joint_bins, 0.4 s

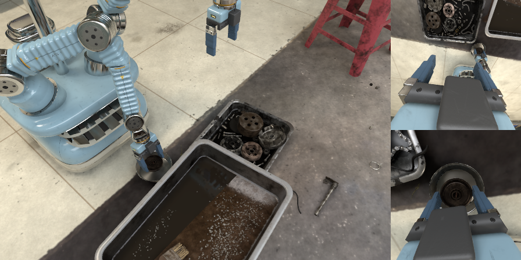R joints -54 79 -29 113 -18 -9 62, 441 19 72, 29 0 -96, 0 -100 0, 77. L joints -6 27 -1 66 -19 90 5, 564 269 551, 0 0 -100, 0 -100 0, 94. Torso joints 21. Camera 1022 -370 1090, -42 47 -77, 76 66 -1

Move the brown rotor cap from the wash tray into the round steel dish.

130 142 129 119 132 123 129 168 128 128 128 128 128 128 128 255 128
